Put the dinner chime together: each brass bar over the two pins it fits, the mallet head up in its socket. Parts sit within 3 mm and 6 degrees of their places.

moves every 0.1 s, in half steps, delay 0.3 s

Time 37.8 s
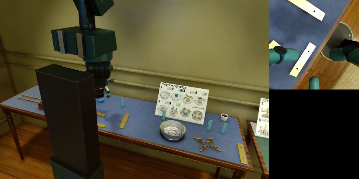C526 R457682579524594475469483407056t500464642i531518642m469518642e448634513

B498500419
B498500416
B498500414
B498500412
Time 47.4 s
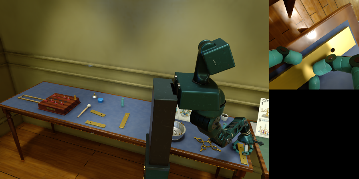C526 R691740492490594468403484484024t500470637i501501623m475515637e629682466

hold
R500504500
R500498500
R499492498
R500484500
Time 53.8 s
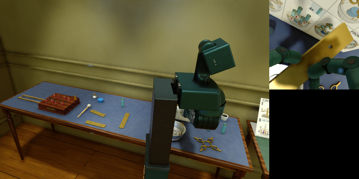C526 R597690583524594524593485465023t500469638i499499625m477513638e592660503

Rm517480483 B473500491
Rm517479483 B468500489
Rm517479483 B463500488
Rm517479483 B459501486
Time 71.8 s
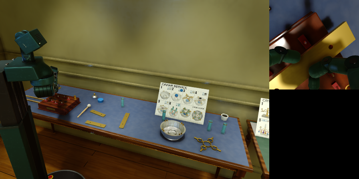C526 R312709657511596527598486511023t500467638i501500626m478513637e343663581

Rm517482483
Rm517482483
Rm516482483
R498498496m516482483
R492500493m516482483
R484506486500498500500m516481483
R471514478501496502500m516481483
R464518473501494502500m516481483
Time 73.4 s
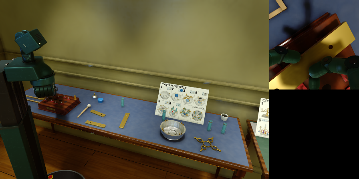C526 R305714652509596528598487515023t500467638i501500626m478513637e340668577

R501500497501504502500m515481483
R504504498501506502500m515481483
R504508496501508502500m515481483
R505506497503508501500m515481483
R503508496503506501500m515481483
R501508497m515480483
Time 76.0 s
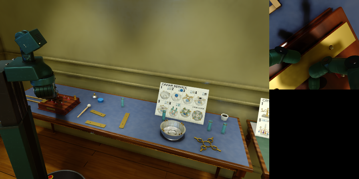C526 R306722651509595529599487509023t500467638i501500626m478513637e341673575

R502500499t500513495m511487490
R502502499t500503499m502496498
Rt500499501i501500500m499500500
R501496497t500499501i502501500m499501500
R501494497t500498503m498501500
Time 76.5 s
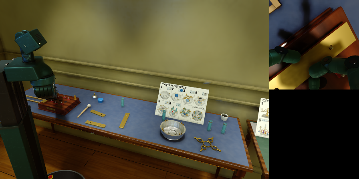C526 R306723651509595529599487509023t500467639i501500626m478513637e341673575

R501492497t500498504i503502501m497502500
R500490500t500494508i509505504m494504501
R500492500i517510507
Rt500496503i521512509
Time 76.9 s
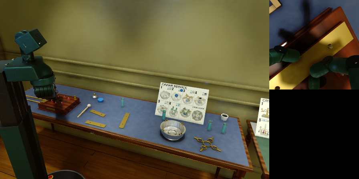C526 R306722651509595529599488509027t500465642i503502626m476514637e341673575

Rt500500498i518510507
Rt500503495i512507505
Rt500505494
Rt500505494
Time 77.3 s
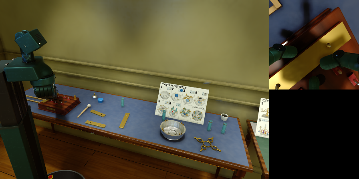C526 R306721651509595529599488509051t500460646i524514636m471517638e341673575

R500500500t500504495
hold
hold
R500488500t500497503i503502505m497501504
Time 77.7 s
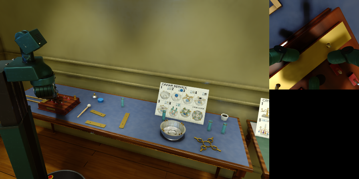C526 R306721651509595529599488509050t500466639i528516637m471517638e341673575

R502474499500502500500t500498503
R515460495496508502500t500498502
R533454490491516504500
R556464483487524509500
R575480476485530510500
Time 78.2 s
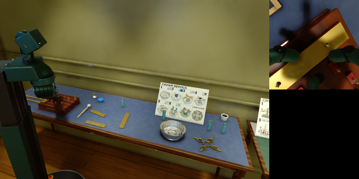C526 R307716651510595528599488507055t500465641i531518642m468518641e341673575

R587494473487536509500
R590498471488536508500
R592502470488536508500
R596504468489538505500
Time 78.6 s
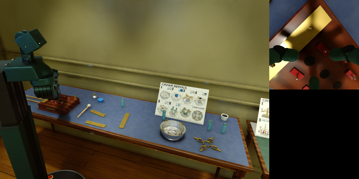C526 R319711647508598519599494491056t500464641i531518642m468518642e349678575

R598506467491538504500
R599508466491538504500
R599510466493538504500
R599510465495538503500
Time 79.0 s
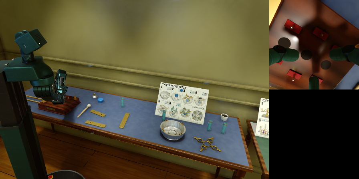C526 R340712639506599509592498462056t500464641i531518642m468518642e360686570

R599512465496538502500
R599512465496538500500
R600514464497538499500
R600516464496538497500
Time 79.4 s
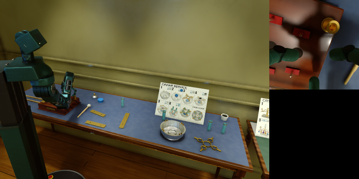C526 R361714632505600504578499438056t500464641i531518642m468518642e370692564

R599518465498538496500
R598516463498538496500
R598518463497538495500
R596518464497538495500
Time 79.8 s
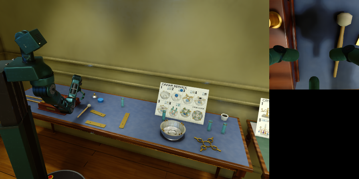C526 R382717624506600500558497419056t500464641i531518642m468518642e378697557

R594518465498538492500
R593520463497538490500
R591520464497538490500
R588522465498536487500
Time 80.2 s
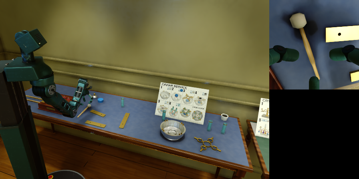C526 R400720618508600498537495407056t500464641i531518642m468518642e384700551

R579524470498534487500
R564522475496528488500
R541520484498518492500
R521518492499510494500
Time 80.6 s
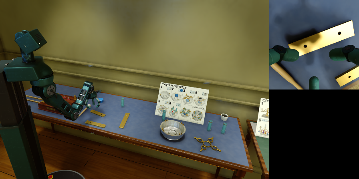C526 R420725609515599492508491401056t500464641i531518642m468518642e388702546

R507512496
hold
R500500500500500500500
hold
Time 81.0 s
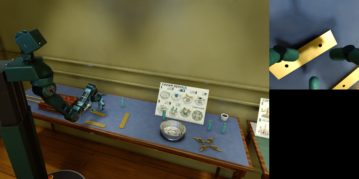C526 R426729607518598490498490401056t500464641i531518642m468518642e388703545

R500502500
R501512502
R502526504
R502536504
R501538502
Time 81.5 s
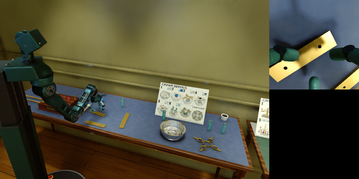C526 R426730607518598490498490401056t500464641i531518642m468518642e388703544

R500536500
R498530501t500502498i498499496m503498496
R498520501500500500500t500510496i493496494m508496495
R498514501t500513496i490494495m511494496
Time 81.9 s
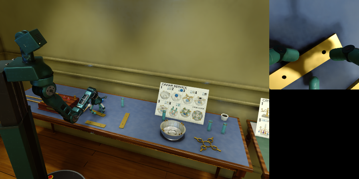C526 R427738607518598489498490401056t500464641i531518642m468518642e387704542

R498510501t500509497i491495497m510494498
Rt500493503i491495499m497501500
Ri495497500
Ri496498500
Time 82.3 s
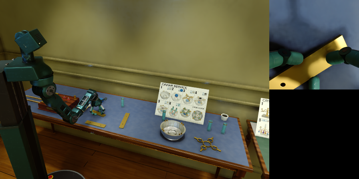C526 R426740608518598490498490401039t500472638i523513637m474515638e386705542

Rt500500499i497498498m507496497
Rt500509494i488493492m518490491
Rt500515491i482490486m524486485
Rt500516490i483490486m524486484
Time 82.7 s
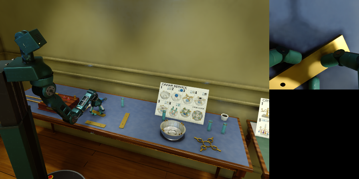C526 R426740608518598490498490401038t500469638i517510636m473516637e386705541

Ri491495493
Ri498499501
Ri502501504
hold
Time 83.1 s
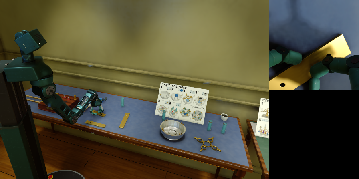C526 R426741608518598490498490401023t500470637i499500623m475514637e386705541

Ri500500501
R500500500
R500496500
R500488500
R498482501500498500500
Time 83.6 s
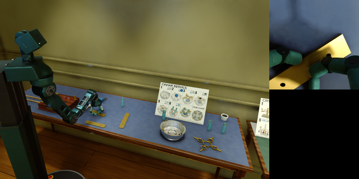C526 R426740608518598490497490401023t500470637i500500626m475514637e386705542

R493468504501494502500
R479458508502488504500
R455448518504478507500
R429448528504466512500
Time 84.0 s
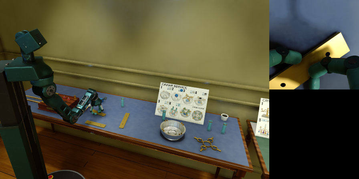C526 R426738608517598489499489401022t500469637i500500626m476514637e387704542

R412450535502458513500
R402454537501454511500
R398458537503452510500
R397458540502452508500
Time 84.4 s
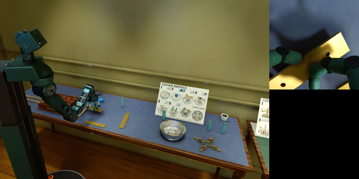C526 R413728613513599495522492403022t500469637i500500626m476514637e386702547

R396460538501452506500
R396462538501452506500
R396466538503452505500
R394466539504454503500i500500499m523486482
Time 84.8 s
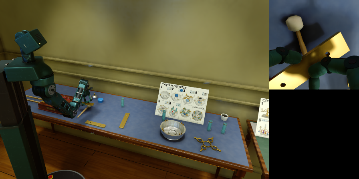C526 R389719622509600500557495418022t500469637i500500626m476514637e381699555

R393468537504454500500
R393470537504452500500
R393476535504452500500
R391480536504452500500i500500501m522486482
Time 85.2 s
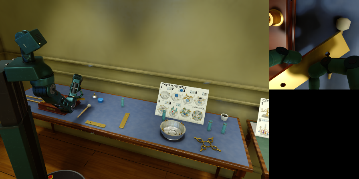C526 R369713630507600504579497439022t500469637i500500625m476514637e373693563

R391490536506450499500m522486482
R391496536508450498500m522486482
R392504534508450498500m522486482
R393510533511450499500i500500499m522485482
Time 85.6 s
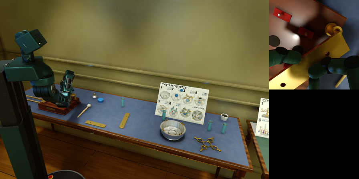C526 R344710639506599510597497474022t500469637i500500626m476514637e363686570

R407516528511456499500m522485482
R426518521511464499500t500517490m522485482
R453518514509476500500m522485482
R477516507505486502500i500500501m522485482
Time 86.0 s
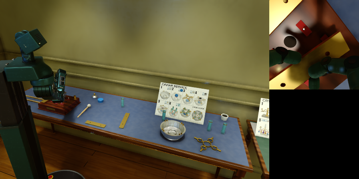C526 R323713645503598518600495507022t500469637i500500625m476514637e353678575

R495508503503494501500m522485482
Rm522485482
Rm522485482
Ri500500499m521485482
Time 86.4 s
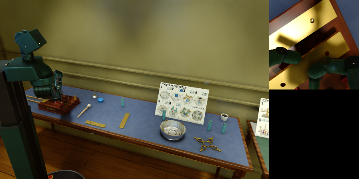C526 R318716647502597522598495516022t500469638i500500626m477514637e350677576

R501498497498500501500m521485482
Rm521485482
Rm521485482
R502498499503504501500i500500501m521485482
R503500496503506501500m521484482
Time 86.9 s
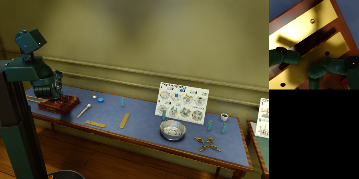C526 R318716647501598522598495517022t500469638i500500625m477514637e350677576

R502502495503506501500m521484482
R501502497m521484482
R501506497500502500500m521484482
R501508497m521484482
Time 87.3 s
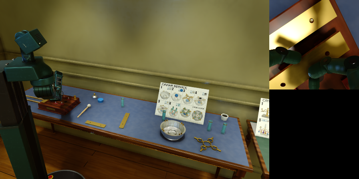C526 R319717647502597523599495513022t500469638i500500626m477514637e351679574

R501508497m521484482
R500508500m521484482
R500508500i500500499m521484481
R500510500m521484481
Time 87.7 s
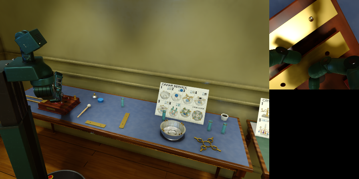C526 R319719647502597523599495512022t500469638i500500626m477514637e351680573

R501510497m521484482
R501510497m521484482
R500506500m521484482
Ri500500501m521483482
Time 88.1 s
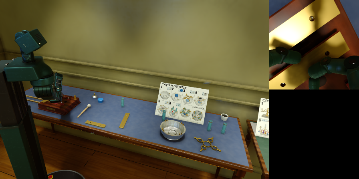C526 R319721647502597523599495512022t500469638i500500625m477514637e351680573

R500498500m521483482
Rm521483482
Rm521483482
Ri500500499m520483481
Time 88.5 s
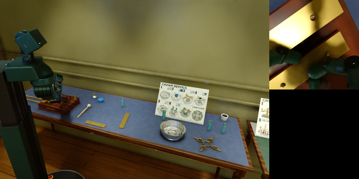C526 R319723647502597523599495512022t500469638i500500626m477513637e351680573

R501500497t500509496m511491492
R501502497t500501500i500500501m501500500
Rt500499500i501501501m499500500
R502496499t500499502i502501501m498501500
R504494498500500500500t500497504i503502500m498501500
R504490498t500498504i503502500m497502500
R502490499t500493508i512507505m495503501
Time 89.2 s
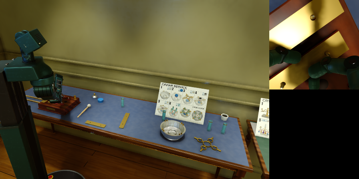C526 R319723647502597524599495512024t500468638i501500626m476514638e351681573

Rt500495506i518511508
Rt500498501i522513509m498501500
Rt500501497i517510507
Rt500499498
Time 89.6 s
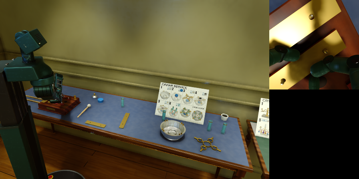C526 R319721647502597524599495512039t500461647i511506630m472516638e351680573

R500492500t500497502i508504506m497502504
R500480500t500497502i505503505
R508464503499496498500t500502498
R521450510500488496500
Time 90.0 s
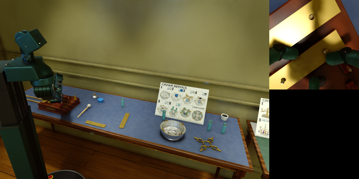C526 R319721647502597523599495512052t500461644i527516637m471517638e351680573

R547450523500476491500t500504496
R578464535500464487500
R599478542501456484500
R605486541504454485500
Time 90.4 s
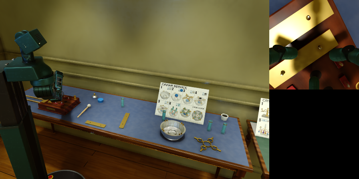C526 R324712649503597524597492521057t500463643i531518641m468518642e352675577

R607492536505454484500
R610494533508454485500
R612498527508454485500
R613502520508454485500
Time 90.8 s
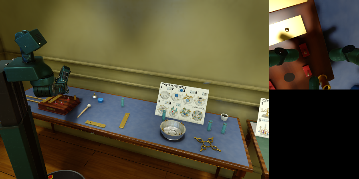C526 R342709656505596527587482547056t500464642i531518642m468518642e362662585

R613506511506452486500
R614510504506450486500
R614514495506448486500
R610518483505446487500
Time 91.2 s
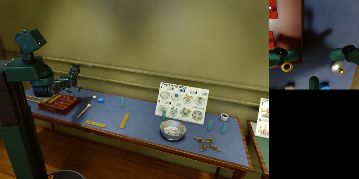C526 R366709662505594534564471571056t500464642i531518642m468518642e373651589

R607520476503446487500
R603522469501446488500
R599522462496446488500
R596520455495448489500
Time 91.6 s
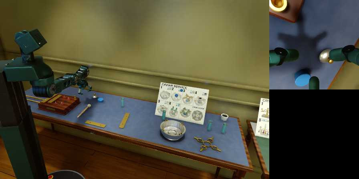C526 R389712660499592538530464588056t500464642i531518642m468518642e384649588

R596516450493448490500
R594518442491446491500
R592514439489446492500
R588516434489446492500
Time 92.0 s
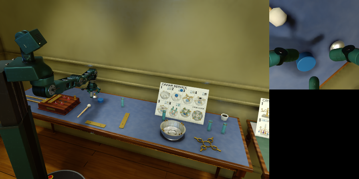C526 R412717650491594534488465593056t500464642i531518642m468518642e394652585

R588512434490446494500
R585514429488446495500
R584512427490448494500
R583512423490448494500
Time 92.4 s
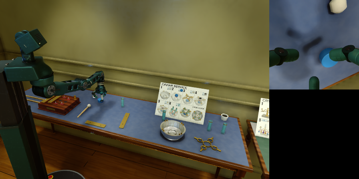C526 R431720636484596522451473583056t500464642i531518642m468518642e403658579

R582510422490446494500
R580508422490446494500
R577510422490446494500
R574510421491446495500
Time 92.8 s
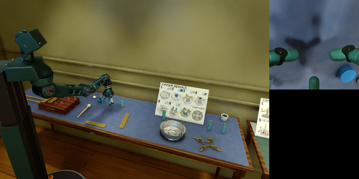C526 R449722620482598509423481560056t500464642i531518642m468518642e409667571

R574508419491446495500
R572508420491446495500
R568510422491446495500
R565510423489446496500
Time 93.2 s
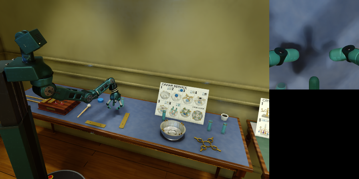C526 R463724606484599497406486532056t500464642i531518642m468518642e414675561

R561510430491448495500
R552510438492452497500
R539512452493462499500
R524512472495474498500
